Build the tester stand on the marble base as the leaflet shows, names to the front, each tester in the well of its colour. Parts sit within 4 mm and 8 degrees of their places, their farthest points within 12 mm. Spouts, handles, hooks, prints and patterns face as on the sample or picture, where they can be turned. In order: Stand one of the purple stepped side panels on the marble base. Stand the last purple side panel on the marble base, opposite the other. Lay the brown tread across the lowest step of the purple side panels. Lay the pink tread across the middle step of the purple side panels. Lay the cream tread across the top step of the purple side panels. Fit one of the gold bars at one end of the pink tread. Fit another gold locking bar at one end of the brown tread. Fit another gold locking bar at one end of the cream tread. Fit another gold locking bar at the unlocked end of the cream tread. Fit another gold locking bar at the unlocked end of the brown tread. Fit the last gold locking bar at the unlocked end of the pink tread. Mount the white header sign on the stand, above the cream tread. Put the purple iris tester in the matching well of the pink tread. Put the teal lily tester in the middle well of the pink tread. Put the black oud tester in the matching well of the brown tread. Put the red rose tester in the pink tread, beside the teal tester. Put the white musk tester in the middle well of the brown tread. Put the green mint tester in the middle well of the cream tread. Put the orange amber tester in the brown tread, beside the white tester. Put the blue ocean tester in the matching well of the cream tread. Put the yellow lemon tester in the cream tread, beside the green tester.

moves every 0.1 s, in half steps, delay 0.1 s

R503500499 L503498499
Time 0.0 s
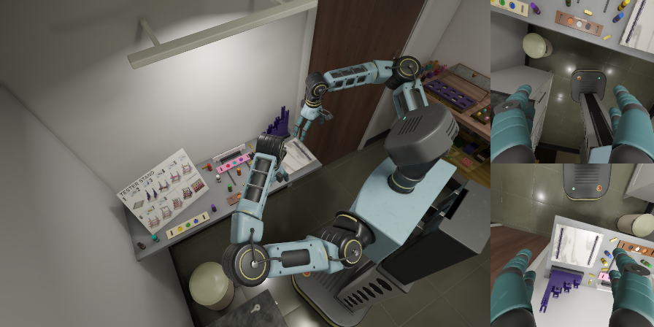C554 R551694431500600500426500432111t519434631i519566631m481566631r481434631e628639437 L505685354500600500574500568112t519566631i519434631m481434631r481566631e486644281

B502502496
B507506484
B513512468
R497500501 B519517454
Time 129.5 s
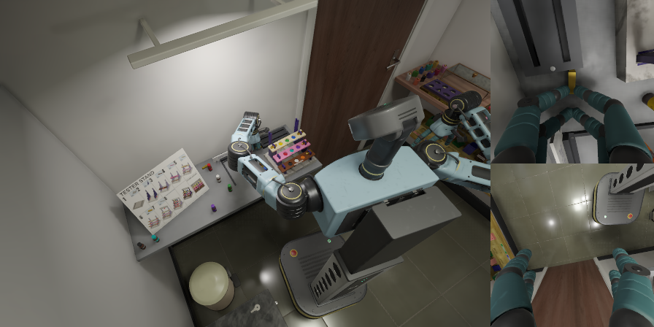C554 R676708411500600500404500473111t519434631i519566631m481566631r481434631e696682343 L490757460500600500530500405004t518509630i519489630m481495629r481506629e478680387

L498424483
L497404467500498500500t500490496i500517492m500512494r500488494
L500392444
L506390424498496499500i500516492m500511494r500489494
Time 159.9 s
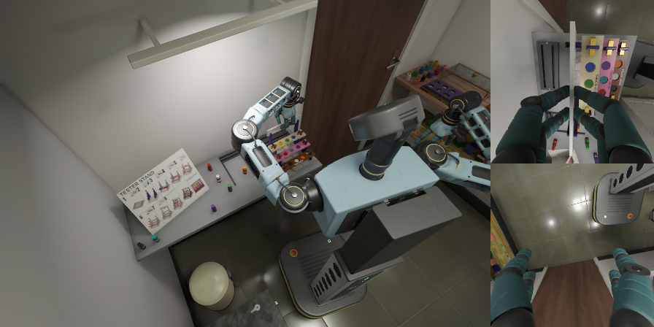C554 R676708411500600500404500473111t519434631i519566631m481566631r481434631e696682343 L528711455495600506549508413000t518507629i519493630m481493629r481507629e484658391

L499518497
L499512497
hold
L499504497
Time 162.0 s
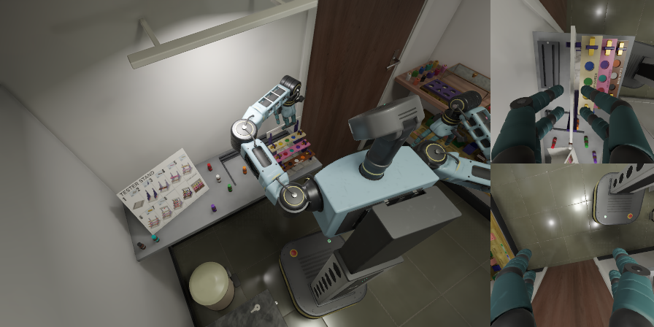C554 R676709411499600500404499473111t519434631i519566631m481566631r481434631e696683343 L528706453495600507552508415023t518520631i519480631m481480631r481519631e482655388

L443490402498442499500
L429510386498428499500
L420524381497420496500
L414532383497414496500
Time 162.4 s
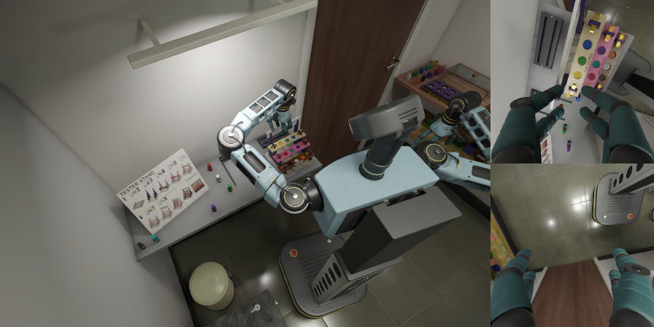C554 R676708411499600500404499473111t519434631i519566631m481566631r481434631e696683343 L517705436494600505579508439024t518520631i519480631m481480631r481519631e467655375

L410536387497412496500
L404540394496408498500e435526383
L397544399497404496500e448528376
L392546408497400496500
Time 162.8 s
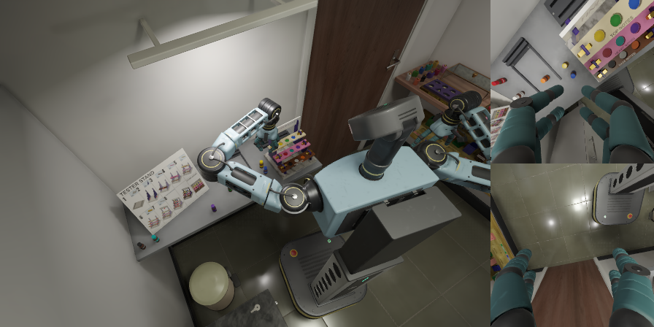C554 R676708411499600500404499473111t519434631i519566631m481566631r481434631e696682343 L501711417495600501599505489024t518520631i519480631m481480631r481519631e455660354

L389548415499398497500
L386550420499398497500
L383552421499398497500
L386554420501400498500
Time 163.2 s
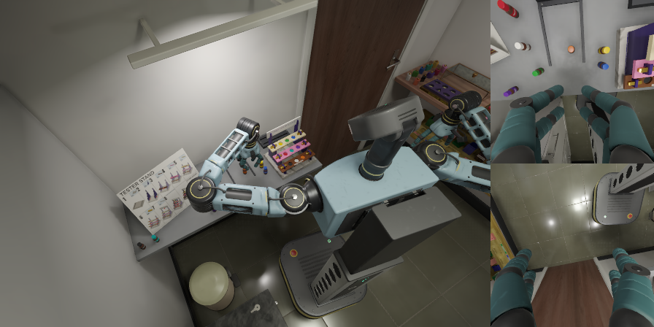C554 R676708411499600500404499473111t519434631i519566631m481566631r481434631e696683343 L481720402498600499587502550024t518520631i519480631m481480631r481519631e451668330

L387556418500402500500
L391558416500406500500
L396560414500408500500
L406558412502416501500e536520410
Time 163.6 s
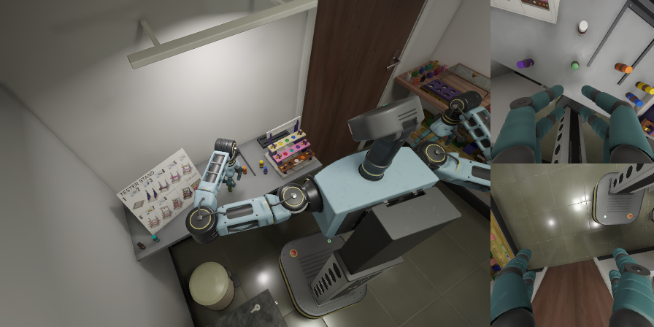C554 R676708410500600500404500473111t519434631i519566631m481566631r481434631e696683343 L461730387501600499543501590024t518520631i519480631m481480631r481519631e454673310

L416554418501426503500e534520425
L436544433501444503500e530518443
L456532450499460502500
L476518472499478502500
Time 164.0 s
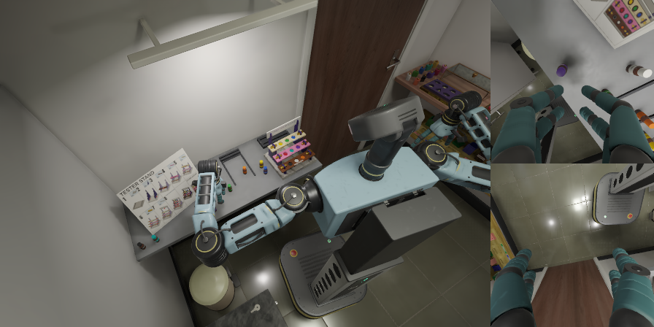C554 R676708410500600500404500473111t519434631i519566631m481566631r481434631e696682343 L447739374501600500501500600024t518520631i519480631m481480631r481519631e460676298

hold
hold
hold
hold
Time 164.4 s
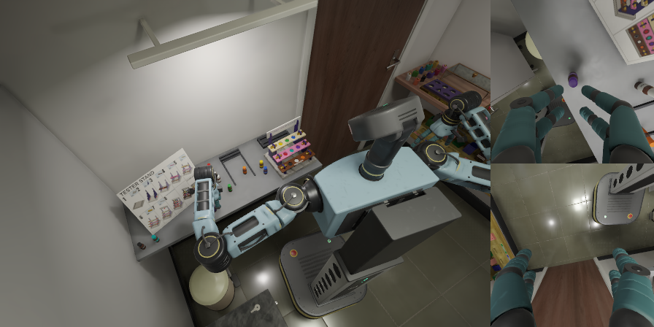C554 R676708410500600500404500473111t519434631i519566631m481566631r481434631e696682343 L445741372500600500495500600024t518520631i519480631m481480631r481519631e460676298

hold
hold
hold
L501498503
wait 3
L501520498
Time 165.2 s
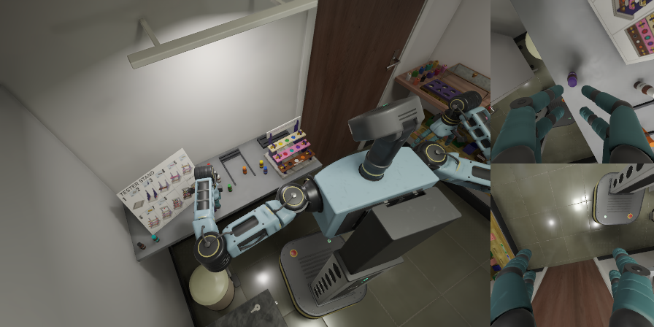C554 R676708410500600500404500473111t519434631i519566631m481566631r481434631e696682343 L445741372500600500495500600024t518520631i519480631m481480631r481519631e460676298

L502538496
L502548496
L501544498
L500528500
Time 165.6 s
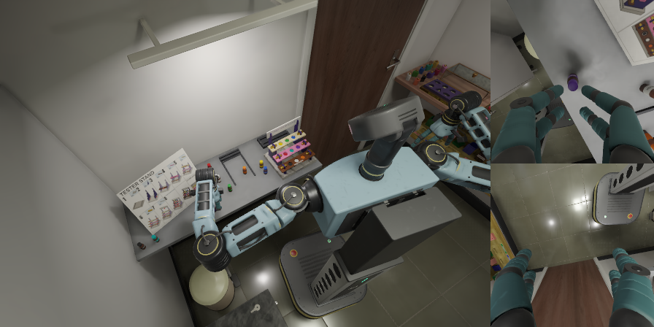C554 R676708410500600500404500473111t519434631i519566631m481566631r481434631e696682343 L445747372500600500495500600024t518520631i519480631m481480631r481519631e459676299

L500512500
hold
Lt500495500i500505500m500504500r500496500
hold
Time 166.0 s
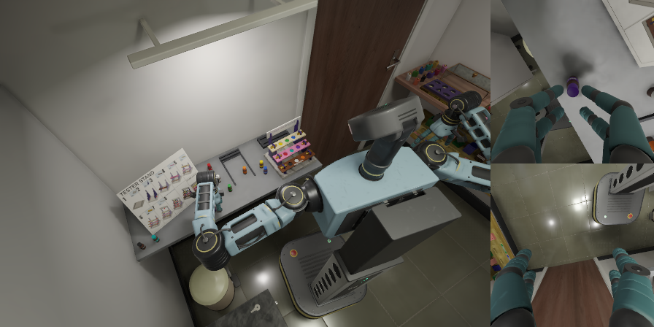C554 R676708410500600500404500473111t519434631i519566631m481566631r481434631e696682343 L445750372500600500495500600024t518520631i519480631m481480631r481519631e459675299

L500500500t500495500m500504500r500495500
Lt500497499i500505499m500505499r500495499
Lt500488495i500519492m500519492r500481492
Lt500479490i500531483m500531483r500470483
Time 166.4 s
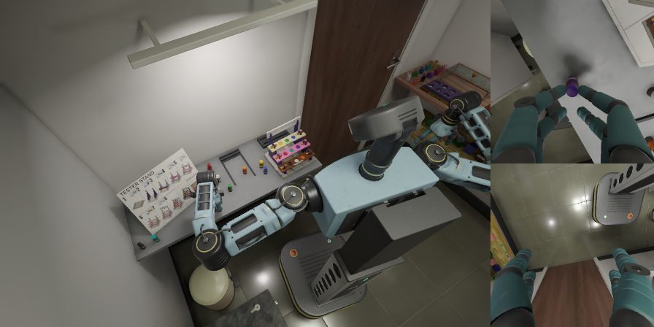C554 R676708410500600500404500473111t519434631i519566631m481566631r481434631e696682343 L445750372500600500495500600013t518515631i519485631m481486630r481513630e459675299

Lt500478489i500532481m500528483r500472483
Lt500481491i500529484m500520488r500480488
Lt501484493i500525487m500516491r500484491
Lt501486494i500523489m500513493r500487493
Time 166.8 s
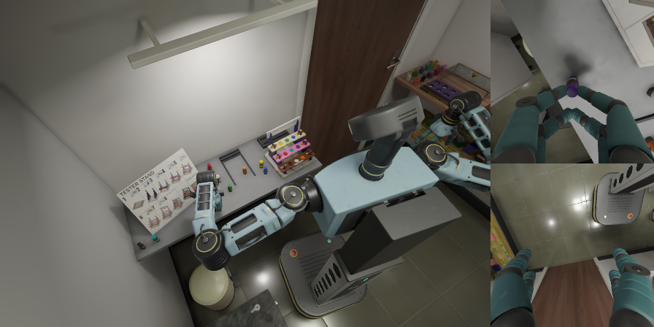C554 R676708410500600500404500473111t519434631i519566631m481566631r481434631e696682343 L445750372500600500495500600010t518513630i519487630m481495627r481505627e459675299

Lt500487495i500521490m500512494r500488494
Lt500488496i500519491m500510495r500490495
L503496499t500490496i500518492m500509496r500491496
L507478504t500490496i500516493m500507497r500493497
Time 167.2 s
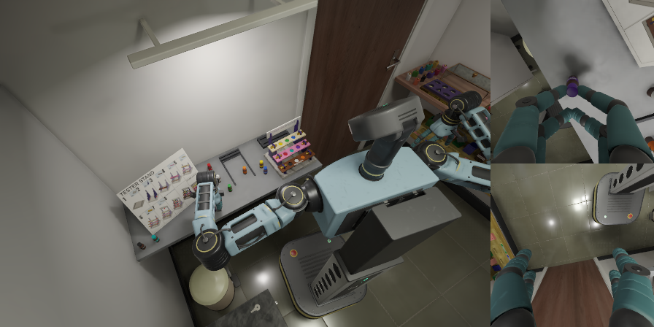C554 R676708410500600500404500473111t519434631i519566631m481566631r481434631e696682343 L445750372500600500495500600010t519513630i519487630m481494627r481505628e459675299

L520460510500502500500t500492497i500514494m500505498r500495498
L548446529500506500500t500493497i500512495m500504498r500496498
L578444550500512500500t500494498i500511496m500503499r500497499
L602448564500520500500i500510496m500502499r500498499
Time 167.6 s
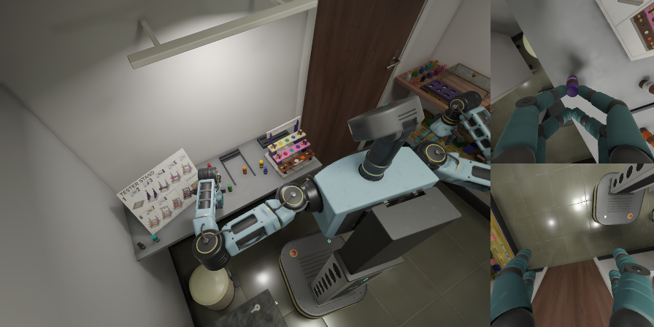C554 R676708410500600500404500473111t519434631i519566631m481566631r481434631e696682343 L450743375500600500497500600011t519514630i519487630m481494628r481506628e458675301

L613454573500524500500
L619460575500530500500t500494498m500502499r500498499
L622464577500536500500i500509496
L622464577500542500500m500502499
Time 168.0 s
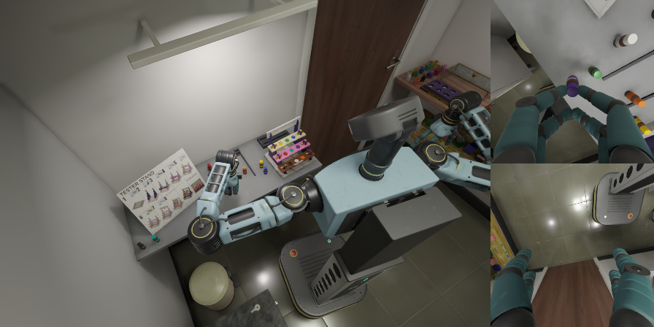C554 R676708410500600500404500473111t519434631i519566631m481566631r481434631e696682343 L471734388499600500513500599011t519514630i519487631m481493628r481506628e452672317

Re500498500 L623464576500548500500r500499499e486466635
L621462575500556500500
L621460575500564500500i501510496m500503499r500497499
L621462575500572500500t500493497i501512495m500504498r500496498
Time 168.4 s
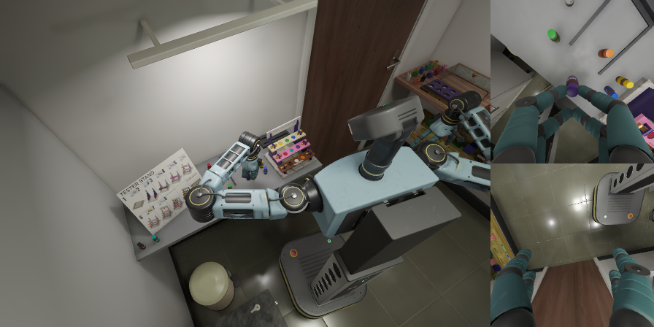C554 R676708411500600500404500473111t519434631i519566631m481566631r481434631e696682343 L492728402497600500543501590011t519514630i519486630m481493628r481507628e451665343

L623462576500578500500t500492497i501513495m500505498r500495498
L623468576500578500500i501512495e561466638
L625474576502574501500i501513495m500505498r500494498e571468627
L624484578503566499500i501513495
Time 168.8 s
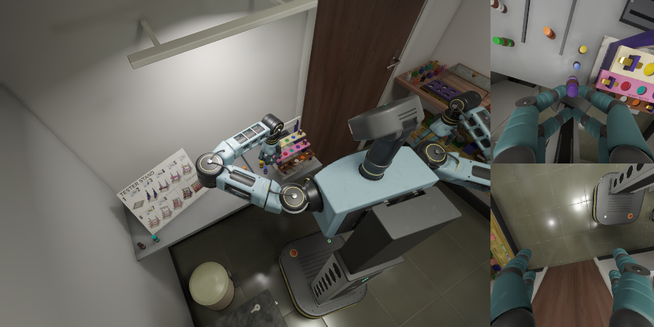C554 R676708411500600500404500473111t519434631i519566631m481566631r481434631e696682343 L514722416496600500579503561011t519514630i519486630m481494628r481506628e461659368

L624494578503556499500
L621506575503544499500
L614514571503532499500i501512495m500504498r500497498
L594518558t500493498i501511496m500503499
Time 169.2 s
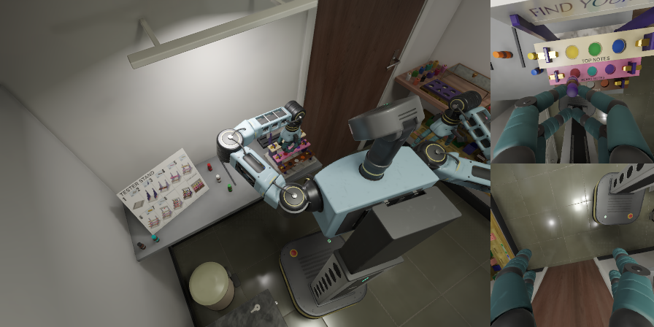C554 R676708411500600500404500473111t519434631i519566631m481566631r481434631e696682343 L536721430496600501595504532011t519514630i519486630m481493628r481506628e479659387

L568516542504508497500t500494498i501511496r500497499
L537510524i501511496r500497499
Li501510496m500502499r500498499
L502500501i501510496
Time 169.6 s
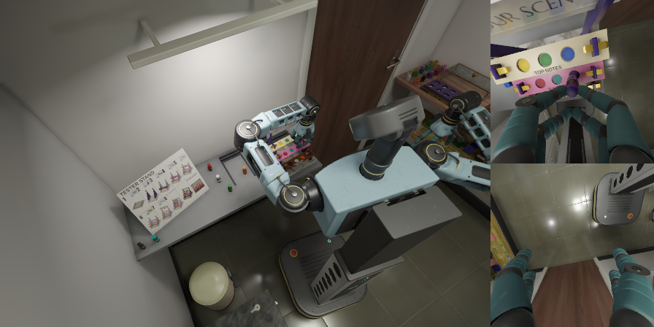C554 R676709411500600500404500473111t519434631i519566631m481566631r481434631e696682343 L548724437496600502596503527011t519514630i519486630m481493628r481506628e487661393

Lt500495499i501509497m500501500r500499500
Li501509497
Li501508497
Lt500496499i501507498m500499500r500501500
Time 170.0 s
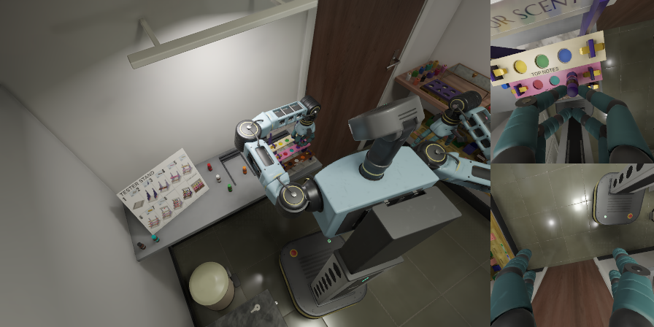C554 R676708411500600500404500473111t519434631i519566631m481566631r481434631e696682343 L548724437497600503596502527012t519514631i519486631m481493629r481507629e487661393

L497500496t500497499i501505499m500498501r500502501
Lt500498499i501504499m500497501r500503501
Li501503499m500496501r500504501
Lt500499499i501503499m500496501
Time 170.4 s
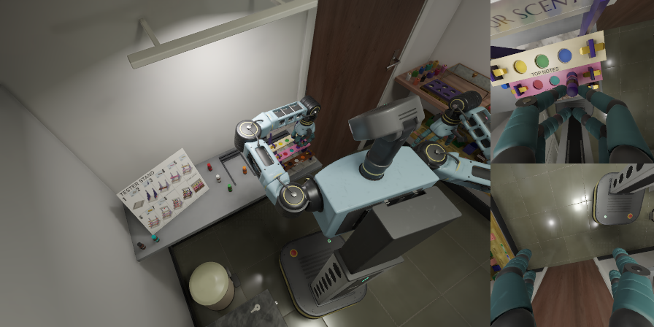C554 R676708411500600500404500473111t519434631i519566631m481566631r481434631e696682343 L548724437497600503596502527013t519514631i519486631m481491629r481509629e487661393

Li501502499r500503501
Lt500497499i501505498m500501499r500498499
Lt500493498i501510496m500507497r500493497
L496504500498500499500t500489496i501516493m500513494r500487494
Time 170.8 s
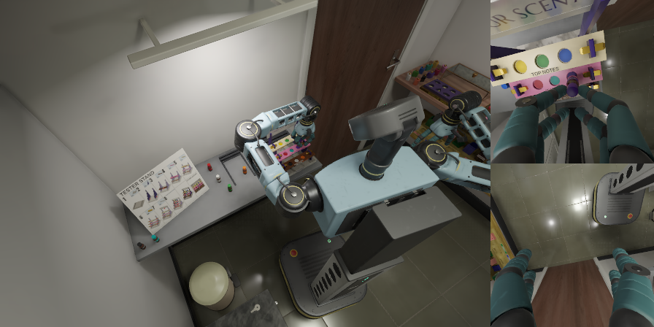C554 R676709411500600500404500473111t519434631i519566631m481566631r481434631e696682343 L548724437497600503596502527013t519515631i519486631m481489630r481511630e487661393

L494514503495496497500i501517493m500512495
L493522505493494496500i501516493m500507497r500493497
L495526502t500492497i501513494m500504498r500495498
L497520501t500496499i501507498m500502499r500498499
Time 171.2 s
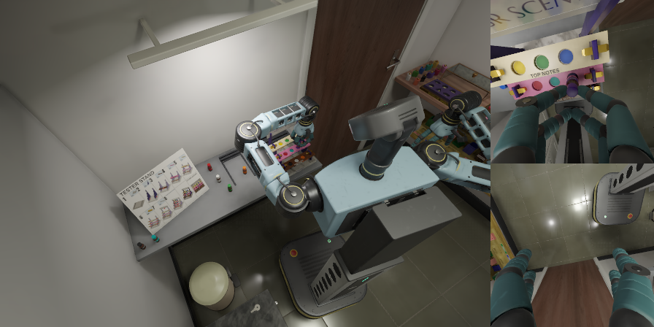C554 R676708411500600500404500473111t519434631i519566631m481566631r481434631e696682343 L547727438498600499596502529011t519513630i519486631m481494628r481506628e487663393

Lt500499500i500500501m500501500r500499500
L499502497t500502500i500498500m500498500r500502500
Lt500504500i500496500m500496500r500504500
Lt500505500i500496499m500496500r500505500
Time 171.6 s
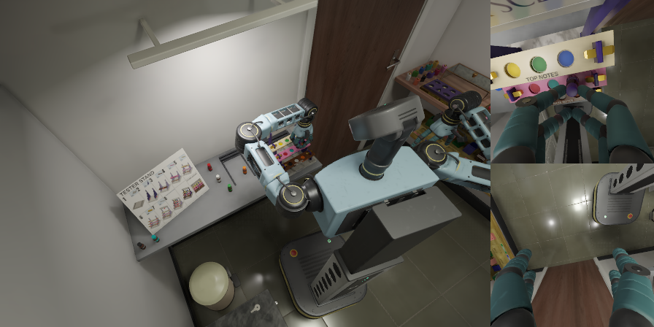C554 R676708411500600500404500473111t519434631i519566631m481566631r481434631e696682343 L547729438498600499596502529015t519515631i519484631m481492628r481507628e487664393

Lt500503500m500495501r500506501
Lt500502500m500493502r500507502
Li500499500m500493502r500507502
Lt500501500m500494502r500506502
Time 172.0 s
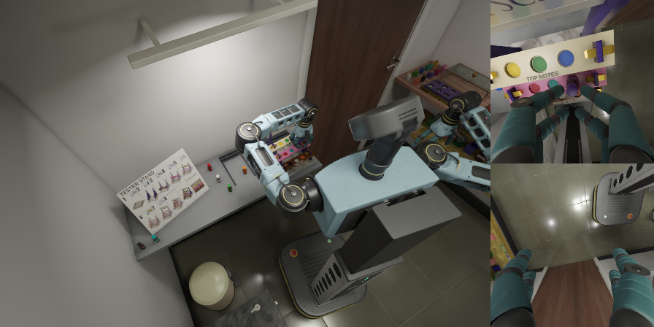C554 R676709411500600500404500473111t519434631i519566631m481566631r481434631e696682343 L547729438498600499596502529022t519519631i519481631m481486629r481514629e487664393

Lm500496501
Lm500497501r500503501
Li500499500
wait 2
L497480496
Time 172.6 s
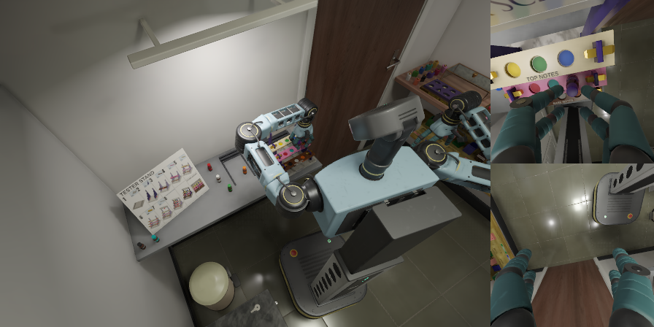C554 R676708411500600500404500473111t519434631i519566631m481566631r481434631e696682343 L547729438498600499596502529024t519520631i519480631m481481631r481520631e487664393

L492464494500496500500
L473460483500480500500
L447472468498462499500
L413486450497438496500e423486444
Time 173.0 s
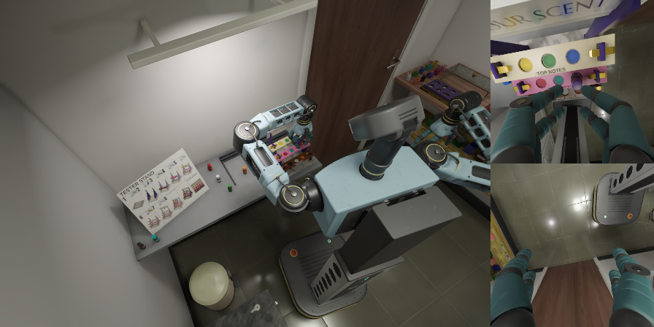C554 R676709411499600500404499473111t519434631i519566631m481566631r481434631e696682343 L545723437499600499593502536024t519520631i519480631m481481631r481520631e485661392

L389498435497420496500
L374506425496408498500
L372510422495402497500
L370514421496398495500
